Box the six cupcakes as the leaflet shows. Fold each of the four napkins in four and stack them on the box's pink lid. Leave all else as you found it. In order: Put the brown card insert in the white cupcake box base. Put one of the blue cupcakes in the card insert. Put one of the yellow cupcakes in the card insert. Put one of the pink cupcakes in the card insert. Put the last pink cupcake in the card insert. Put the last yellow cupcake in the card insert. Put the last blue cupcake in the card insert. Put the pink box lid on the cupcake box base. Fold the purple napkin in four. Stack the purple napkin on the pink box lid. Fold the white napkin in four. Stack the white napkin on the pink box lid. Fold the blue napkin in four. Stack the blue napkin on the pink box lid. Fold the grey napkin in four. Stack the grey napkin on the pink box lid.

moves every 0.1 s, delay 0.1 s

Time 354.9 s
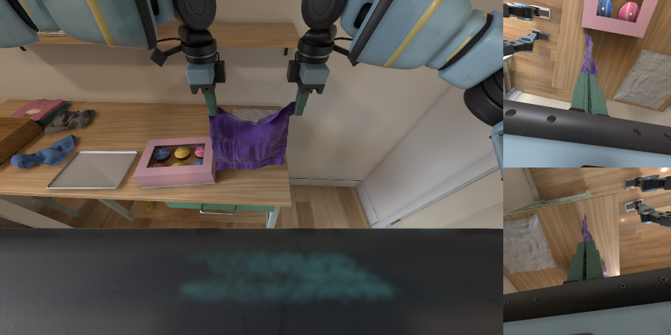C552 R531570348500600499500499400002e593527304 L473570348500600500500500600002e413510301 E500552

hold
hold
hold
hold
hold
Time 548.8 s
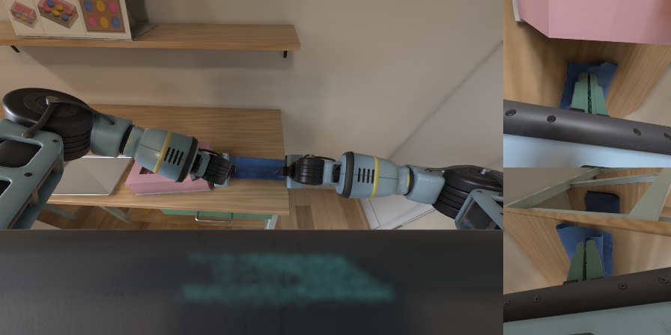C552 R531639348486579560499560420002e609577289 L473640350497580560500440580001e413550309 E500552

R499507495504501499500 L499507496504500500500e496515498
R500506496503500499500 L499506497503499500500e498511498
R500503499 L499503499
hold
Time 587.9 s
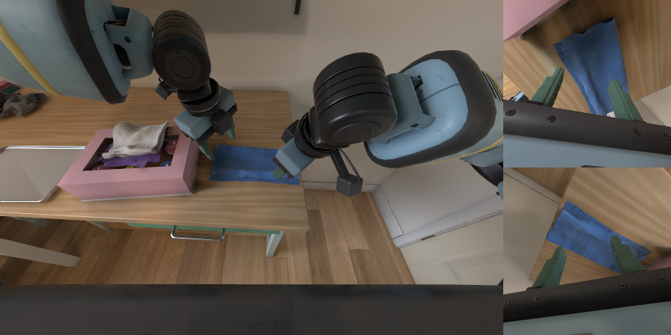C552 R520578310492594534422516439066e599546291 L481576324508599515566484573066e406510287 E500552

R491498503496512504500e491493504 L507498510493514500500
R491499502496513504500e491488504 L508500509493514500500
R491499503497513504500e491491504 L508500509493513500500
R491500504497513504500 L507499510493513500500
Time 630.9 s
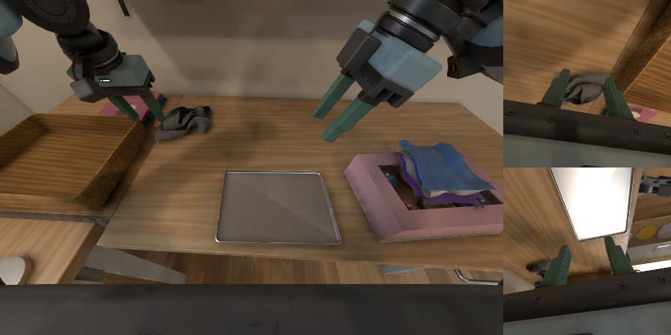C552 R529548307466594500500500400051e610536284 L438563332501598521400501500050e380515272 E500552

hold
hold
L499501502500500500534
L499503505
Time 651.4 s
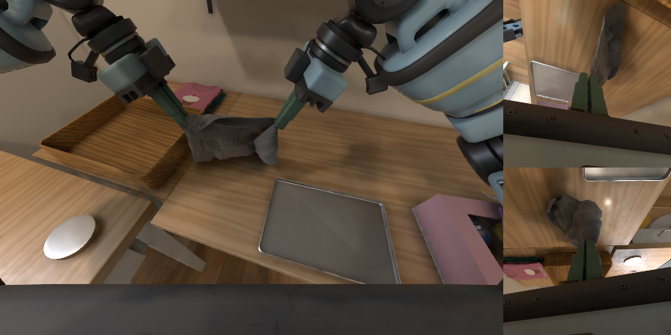C552 R513555318459591502496500400002e598544292 L465555320540591495513500599002e383523278 E500552

R504491496 L497491497500497499500e496498496
R504495498 L497495499500498500500e497499497
L497498500
hold
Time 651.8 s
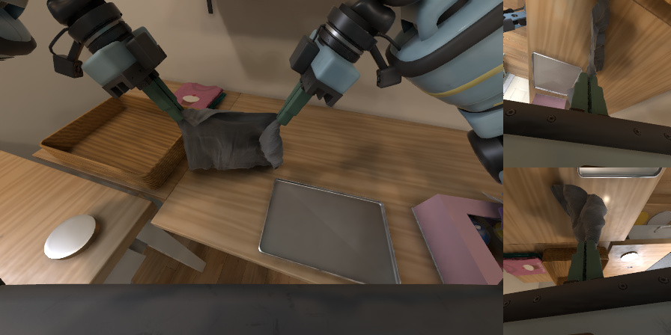C552 R513552316457590502496500400002e598543291 L465552318543590496510500600002e382522277 E500552

hold
R503500501
hold
hold
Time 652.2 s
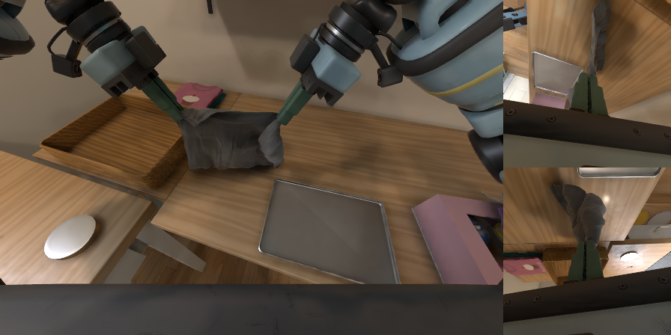C552 R513552316457590502496500400002e598543291 L465552318543590496510500600002e382522277 E500552

hold
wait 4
R503498499500501499500 L498498500500499501500
R503496498 L500496499500498501500
R504494496500501499500 L502494497500498501500
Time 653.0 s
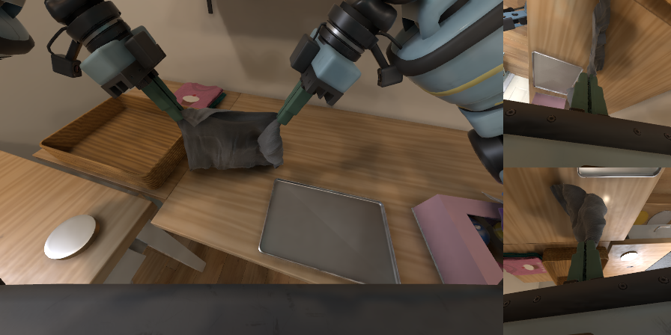C552 R513551316457590502496500400002e598542291 L465551318543590496509500600002e382522277 E500552

R504492495499502498500 L503492496500498501500
R503493495 L503493496500498501500
R501495497 L502495497
R501497499 L500498499500499501500
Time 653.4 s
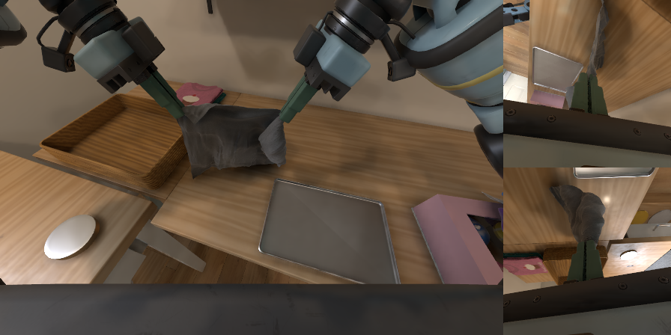C552 R514549314458591502494500400002e598541291 L467548316542591497506500600002e382520277 E500552

hold
hold
hold
hold
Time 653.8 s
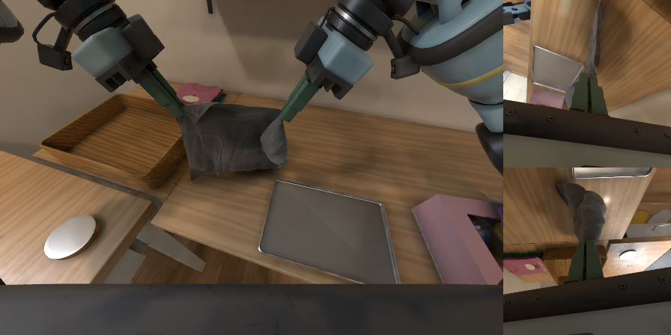C552 R514548313458591502494500400002e598540291 L467548316542591498505500600002e382520276 E500552

hold
hold
R501499500 L500499501
R501494500e497499501 L499494501e503505505
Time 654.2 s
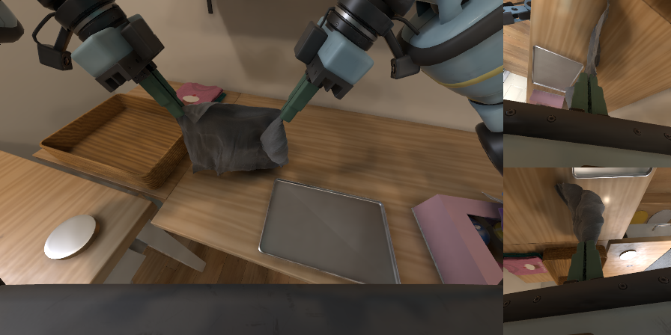C552 R514548313458591502494500400002e598540291 L467548316542591498505500600002e383520277 E500552

R501487500501500500500e495495500 L499487500e504508508
R501480501e495488499 L499481500e505503507
R501475500e494483499 L499476501e507497506
R501475500500500499500e493482499 L499475500501500501500e507495505
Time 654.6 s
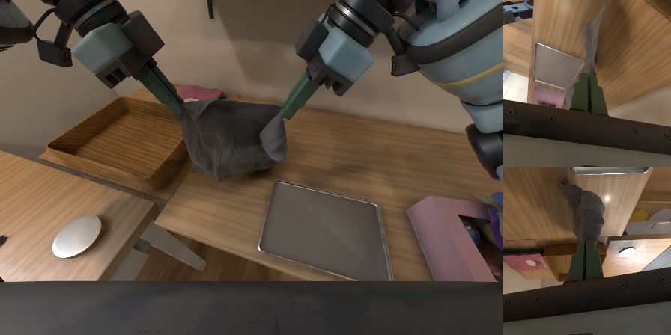C552 R514547315458591503494501400002e596541293 L467547317542591498505500600002e385527281 E500552

R501474500e495479497 L499475500e507491503
R501477500e497479496 L498478500e505488500
R501479500501500500500e497480495 L499479501e505487499
R501480500e498480494 L499480501e505486498
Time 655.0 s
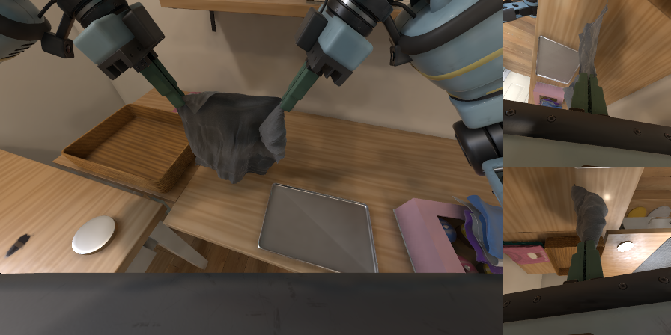C552 R514546319458591504494501400002e594543296 L467546321542591499505498600002e387532286 E500552

R501478500e498477493 L499479501e505484497
R501480501e497478493 L499480500500500500500e505485496
R501481501500501499500e497479492 L499481500e505485495
R501481500e497479491 L498482501e506485495
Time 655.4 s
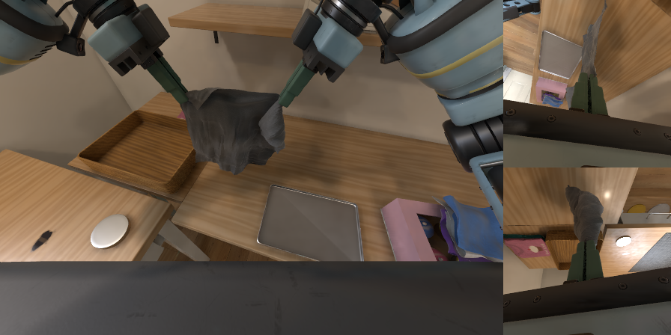C552 R514547325458590504494502400002e593544299 L467547327542591500505498600002e389536290 E500552

R501482500e496480490 L498482501e508486494
R501483501e495481488 L499484501e510487493
R501486502e495481486 L499487502499500501500e511487491
R501493503498500499500e495485484 L499494503e511490490
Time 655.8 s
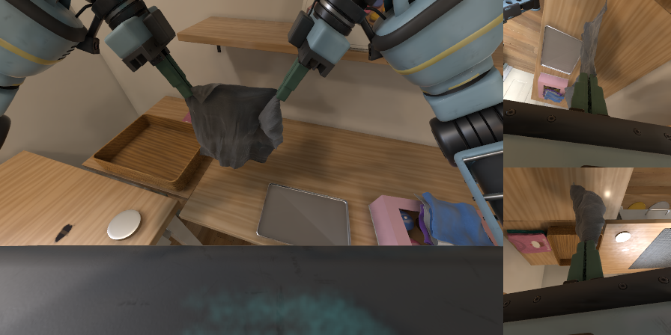C552 R514549334458591505494503400002e591546303 L467549337542591500506498600002e393540297 E500552

R502501504e494496490 L499502504498500501500e511501494
R502506504498500500500 L499507503e508508500
L499508503
R501500502500500499500
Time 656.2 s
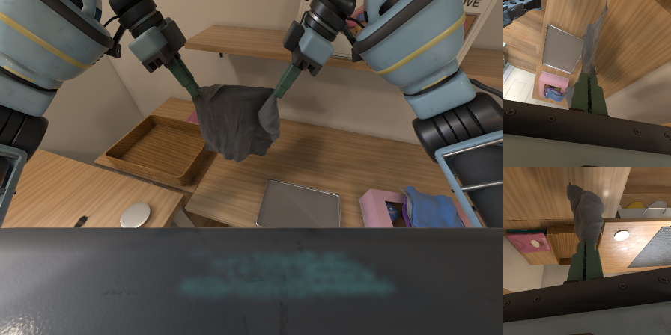C552 R514555342458591502494499400002e590551307 L467555345542591497506500600002e397546303 E500552

L499497500500500500500
hold
hold
hold
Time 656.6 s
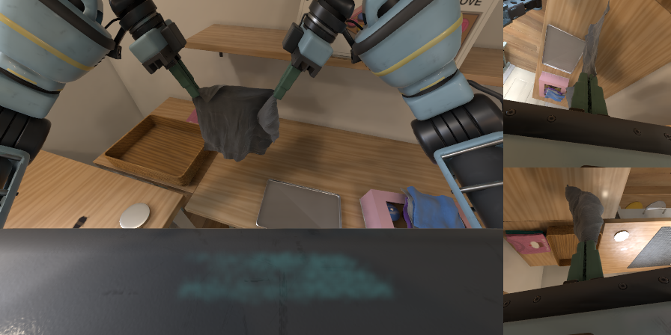C552 R514554342458591502494500400002e589550307 L467554345542591497506500600002e397546302 E500552

hold
hold
hold
hold
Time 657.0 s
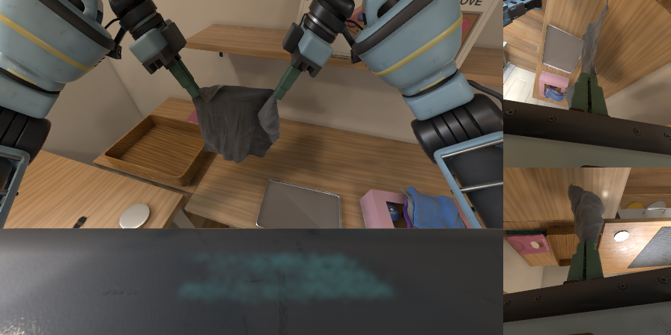C552 R514554342458591502494500400002e589550307 L467554345542591497506500600002e397546302 E500552

hold
hold
hold
hold
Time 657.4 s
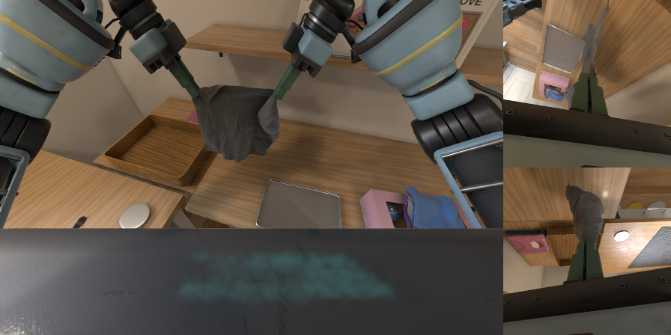C552 R514554342458591502494500400002e589550307 L467554345542591497506500600002e397546302 E500552

hold
hold
hold
hold
R502499498 L499499498
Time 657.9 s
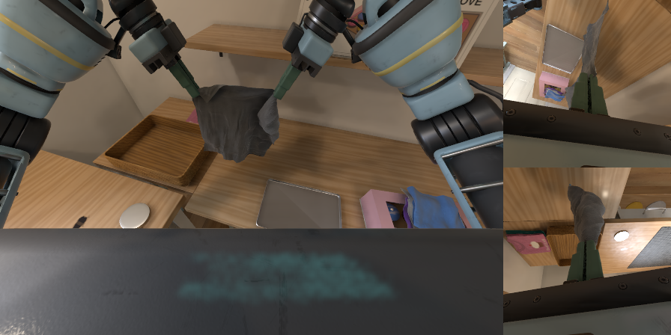C552 R514554342458591502494500400002e589550307 L467554345542591497506500600002e397546302 E500552

R503498496e506494499 L500498495500499501500e496493498
R504495492500499498500e510487497 L502495491500499502500e494488497
R505493488e512483496 L504493487500499502500e496489498
R506491485500499498500e513483495 L505491484500499502500
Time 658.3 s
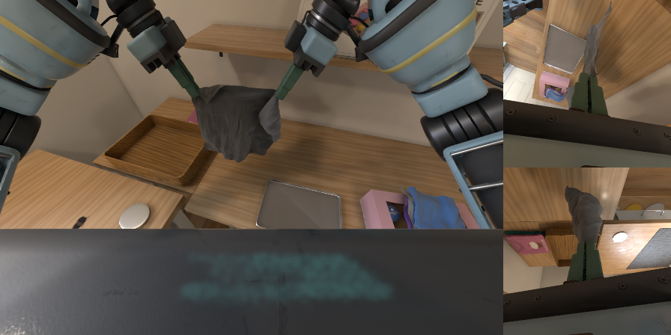C552 R515552338459591502495500400002e593545306 L468552341541591498504500600002e395542301 E500552

R506492483500499498500e510486496 L505491482500499502500
R506491483500499498500e510485495 L506490481500499502500
R506490483500498497500e510483494 L506490481500499502500
R506490483e508486495 L506490481500499502500
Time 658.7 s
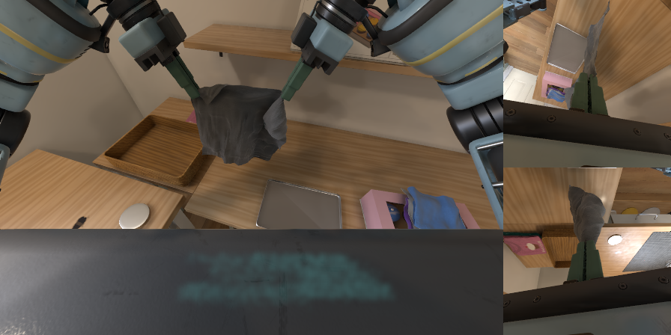C552 R518548331462592502497500400002e598539304 L471548332538592499503500600002e394540301 E500552

R506491483500499498500e506490496 L507490481500499502500e499486498
R506491483500499497500e507487495 L507491481500499502500e498481497
R506490482500498497500e508482493 L506490481500499502500e499483497
R505492484e507486494 L506491482499499502500
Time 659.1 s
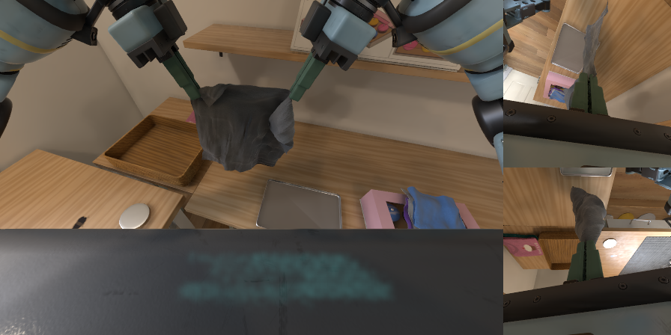C552 R520544323465594501499501400002e601533301 L474544324536593500501500600002e394533299 E500552

R504493487500499499500 L505492485
R503495491499499499500 L504495490500499501500
R502496495 L502497495
L501499498
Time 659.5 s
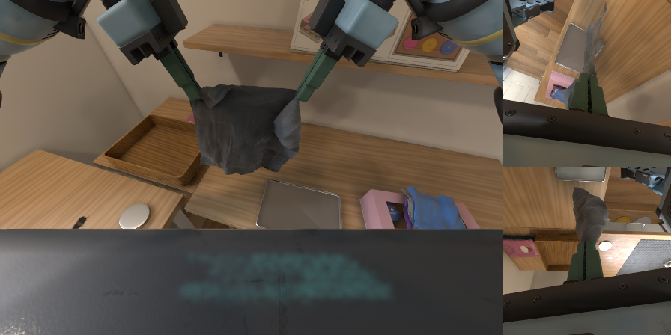C552 R521542319466594500500500400002e602531300 L475542319534594500499500600002e394531300 E500552

hold
hold
hold
hold
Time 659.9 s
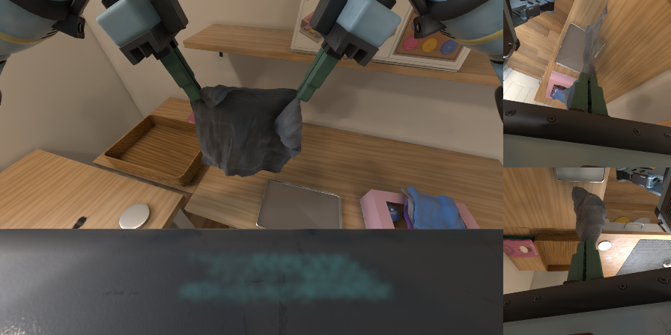C552 R521542319466594500500500400002e602531300 L476542319534594500500500600002e395531300 E500552

hold
hold
hold
B494497493
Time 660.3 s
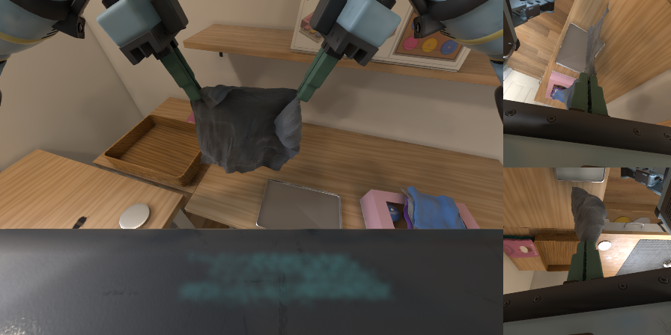C552 R521542319466594500500500400002e602531300 L476542319534594500500500600002e395531300 E500552

B482492479
R502499497501500500500 L502499497500500501500 B467487464
L504497493 B456483451
R504498493501500500500 B450481444
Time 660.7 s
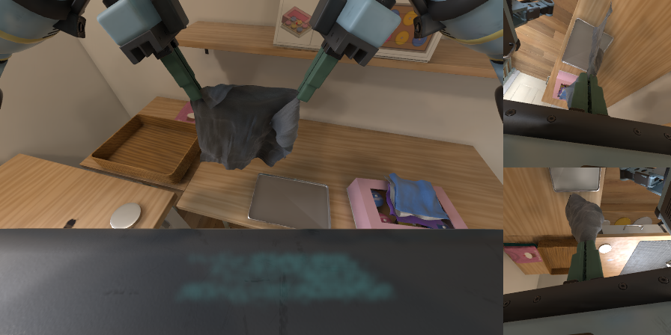C552 R521542319466594500500500400002e602531299 L476542319534594499500501600002e395531299 E500552

L500499497 B449481443
R498501501 B454483449
B464486459
B477491474
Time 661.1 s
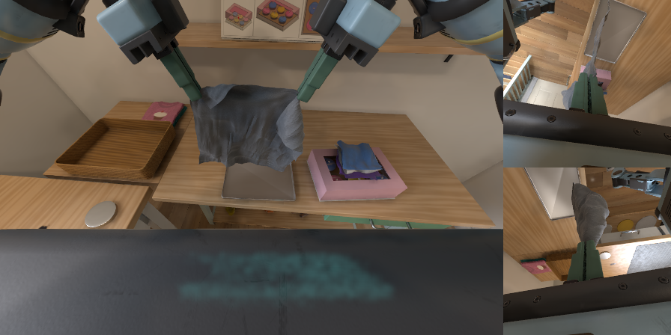C552 R521542319466594501500501400001e602531301 L476541319534594500499500600002e394531301 E500552

B491496490
hold
B503498501
B502495500
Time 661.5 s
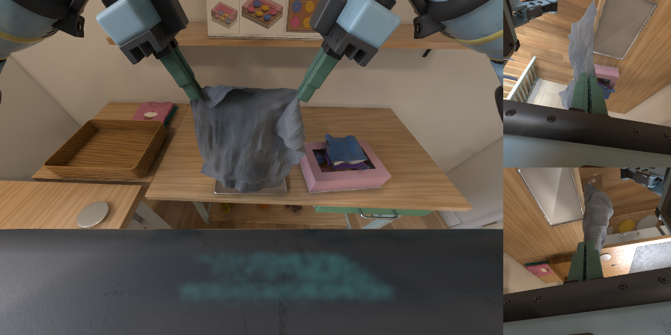C552 R521542319467594500500500400001e603531299 L476542319534594500499501600002e396531299 E500552

B500492500
B499490500
B499488500
B499486500
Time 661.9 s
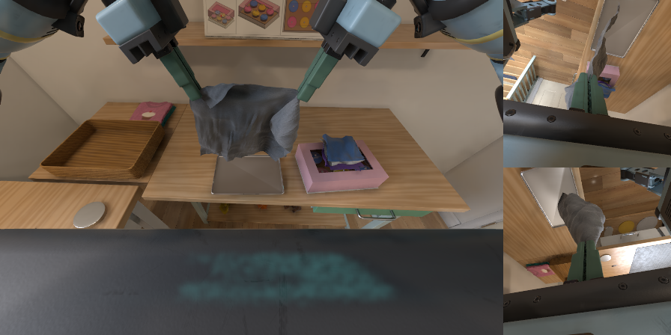C552 R521542319466594500500501400001e602531300 L476541319534594500499500600002e395531300 E500552

B500484500
B500483500
B500481500
B500479500
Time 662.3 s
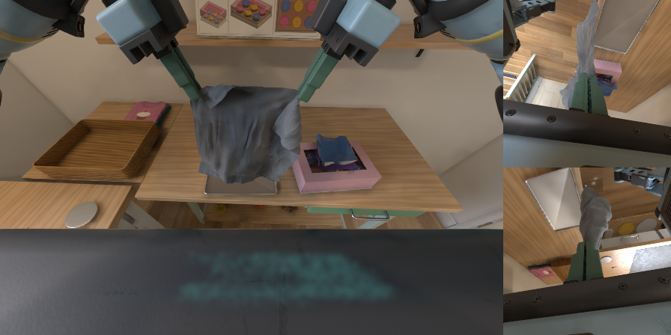C552 R521542319466594500500500400001e602531300 L476542319534594500499500600002e395531300 E500552

B500477500
B500475500
B500474500
B500473500
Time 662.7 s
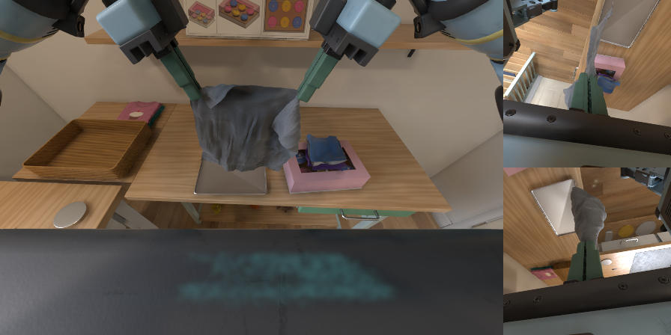C552 R521542319466594500500500400001e602531300 L476542319534594500499500600002e395531300 E500552

B500471500
B500469500
B500468500
B500467500
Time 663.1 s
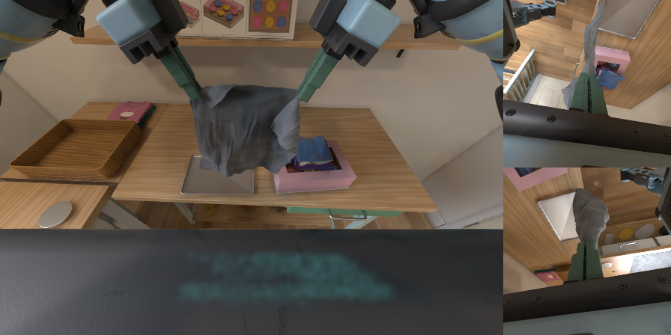C552 R521542319467594500500500400001e602531300 L476542319534594500500500600002e395531300 E500552

B500466500
B500465500
B500464500
B500463500
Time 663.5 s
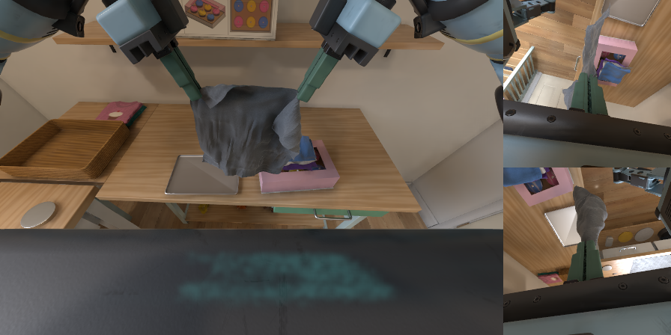C552 R521542319467594500500500400001e602531300 L476542319534594500499500600002e395531300 E500552

B500462500
B500461500
B500461500
B500460500
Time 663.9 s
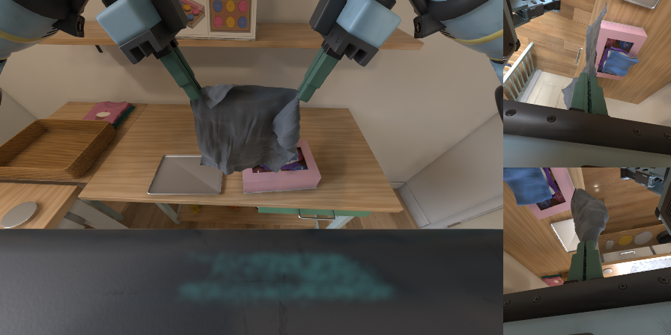C552 R521542319466594500500500400001e602531300 L476542319534594500499500600002e395531300 E500552

B500460500
B500460500
B500460499
B500460500
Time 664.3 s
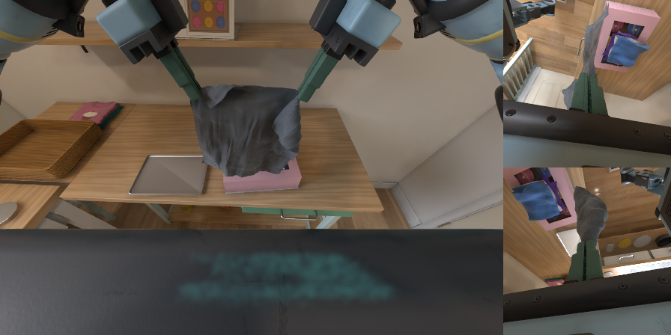C552 R521542319466594500500500400001e602531300 L476542319534594500499500600002e395531300 E500552

B500460500
B500460500
B500460500
B500461500
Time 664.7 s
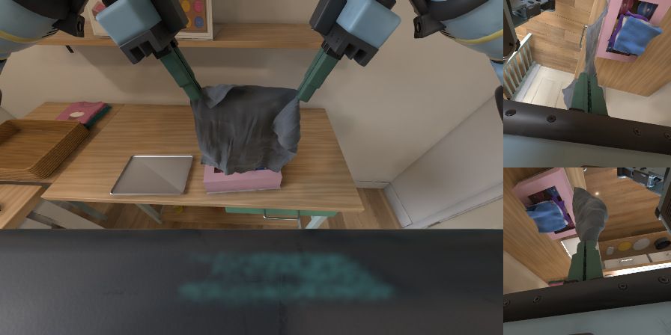C552 R521542319466594500500500400001e602531300 L476542319534594500499500600002e395531300 E500552

B500462500
B500462500
B500463500
B500464500
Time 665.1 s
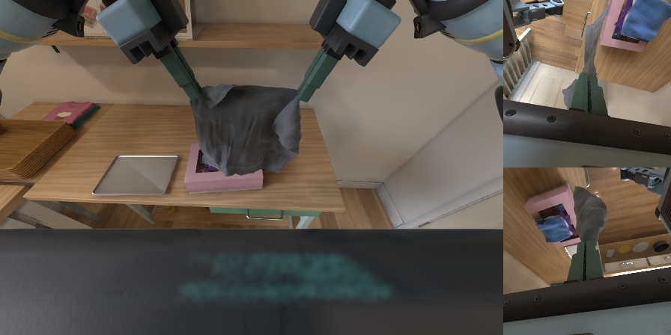C552 R521542319466594500500500400001e602531300 L476542319534594500499500600002e395531300 E500552

B500465500
B500465500
B500467500
B500468500
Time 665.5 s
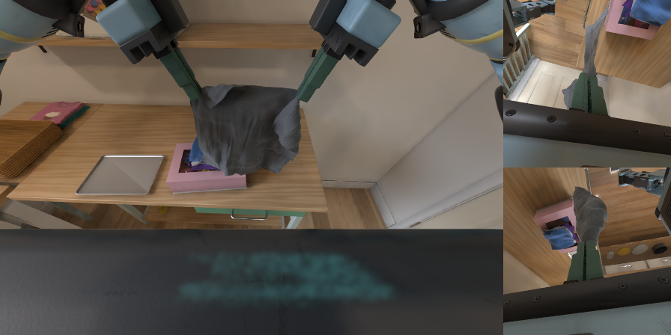C552 R521542319466594500500500400001e600531300 L476542319534594500499500600002e393531300 E500552

B500469500
B500471500
B500473500
B500474500
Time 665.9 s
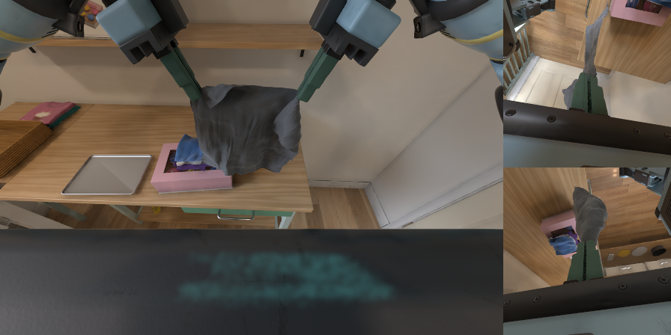C552 R521542319466594500500500400001e602531300 L476542319534594500499500600002e395531300 E500552

B500475500
B500477500
B500479500
B500481500
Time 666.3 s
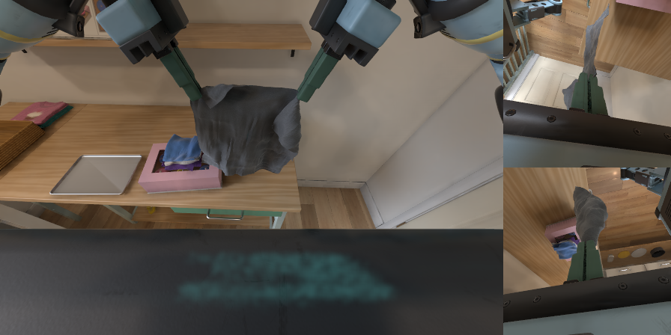C552 R521542319466594500500500400001e602531300 L476542319534594500499500600002e394531300 E500552

B500483500
B500485500
B500487500
B500489500
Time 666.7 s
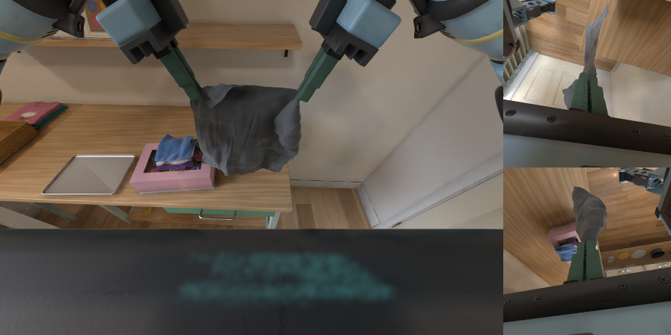C552 R521542319466594500500500400001e602531300 L476542319534594500499500600002e395531300 E500552

B500490500
B500492500
B500495500
B500497499
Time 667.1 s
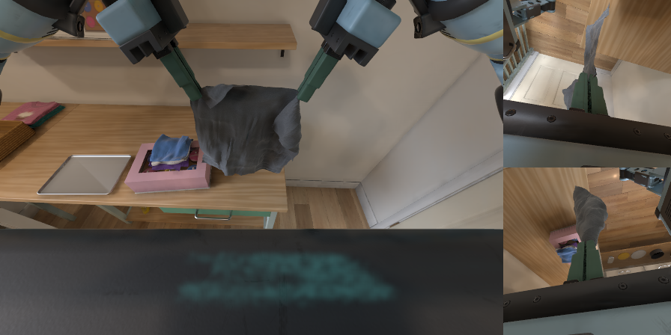C552 R521542319466594500500500400001e602531300 L476542319534594500499500600002e394531300 E500552

hold
hold
hold
hold
hold
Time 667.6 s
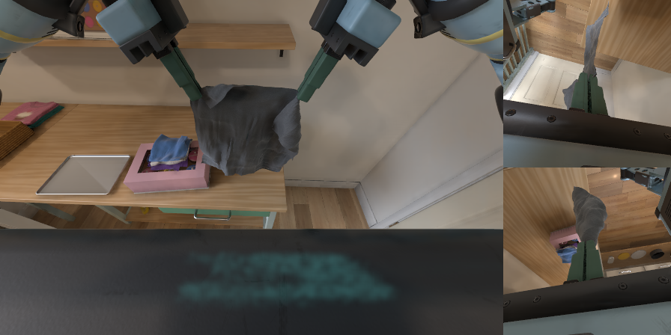C552 R521542319466594500500500400001e602531300 L476542319534594500499500600002e395531300 E500552

hold
hold
hold
hold
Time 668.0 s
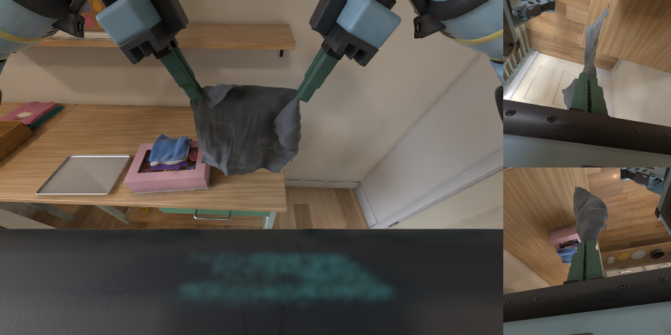C552 R521542319466594500500500400001e602531300 L476542319534594500499500600002e395531300 E500552

hold
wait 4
R498500500500500497500 L501500500500500503500
R497500500500499495500e494489501 L503500499500500505500
L502500499501500504500
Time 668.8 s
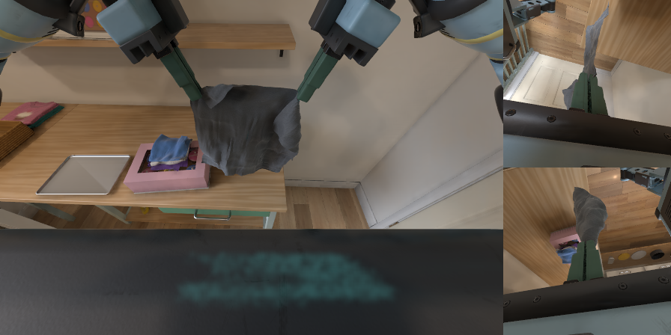C552 R521542319470595500501500400001e601529300 L476542319530595500499500600002e397529300 E500552

R500499499500500499500
R500500499 L500500500500500500500
hold
hold
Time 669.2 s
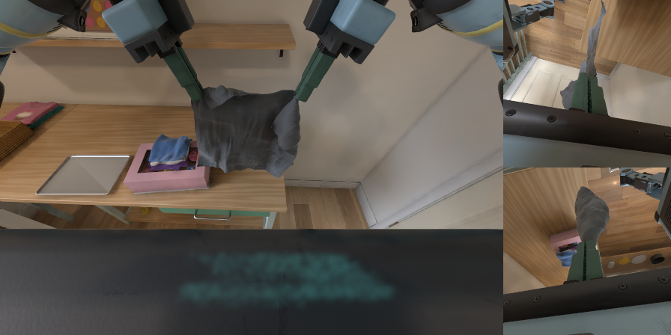C552 R521542319471596500501500400001e601528300 L476542319529596501499500600002e397529301 E500552

hold
hold
hold
R500504502499500500500e499507504 L500505501499500500500e501507504
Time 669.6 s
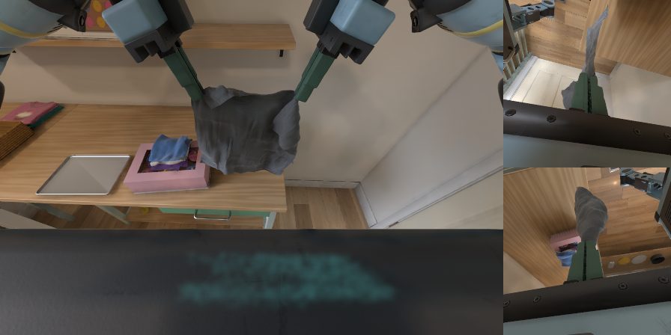C552 R521542319471596500501500400001e601528300 L476542319529596500499500600002e397529301 E500552

R500512503498500500500e497519511 L500512503498500500500e503519511
R500521504e496531518 L500520504498500500500e505531518
R500524503499500500500e496536520 L500524503499500500500e504536520
R500525501e496537519 L500526501e503537519
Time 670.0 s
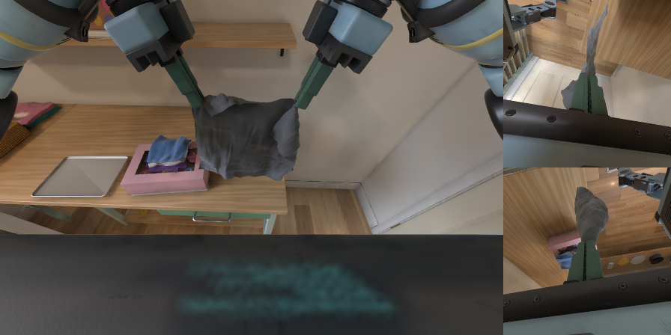C552 R521545314471596498501498400001e599536301 L476545314529596498499502600002e398537301 E500552

R500522498e496532516 L500523498500500500500e504532516
R500519498e497527513 L500519498e504527514
R500517499e497525512 L500517499e504524512
R500517499e496524511 L500517499e504524511
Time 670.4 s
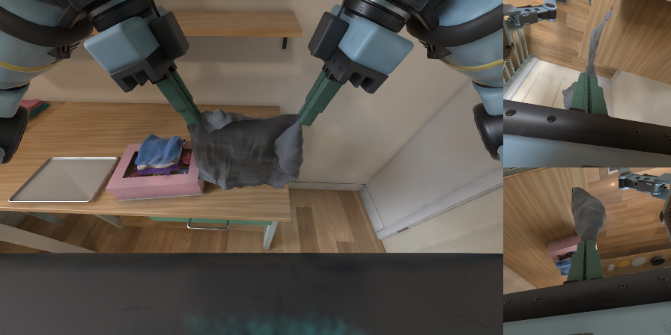C552 R521544305471596498501498400001e598539298 L476544305529596498499502600002e400540298 E500552

R500517499e497523510 L500517499e503522510
R500518499e497524509 L500517499e503523509
R500517499e496522508 L500516499e504522508
R500514499e497518507 L500514499501500500500e503518507
